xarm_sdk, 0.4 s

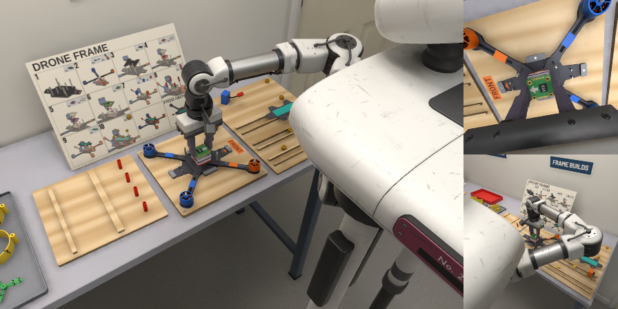R 628 112 67, 0 0 -100, -1 100 0, 41. Base. Camera -48 486 800, 58 -41 -70, -56 -83 2
arm.set_servo_cartesian([628.0, 112.2, 67.1, 179.9, -0.2, -179.5])
arm.set_gripper_position(317)
base.move(0.0, 0.0, 0.0)

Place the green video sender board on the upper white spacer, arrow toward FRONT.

arm.set_servo_cartesian([628.4, 112.0, 58.1, 179.9, -0.2, -179.5])
arm.set_gripper_position(257)
